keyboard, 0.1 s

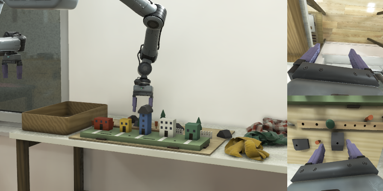R -2 415 2307, -5 97 -23, -98 0 19, 70. L -716 277 2535, 0 100 -1, -87 0 50, 94. Base. Camera 517, 0 15 99, 100 -1 0

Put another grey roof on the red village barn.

R> a1 f10 w5 e3
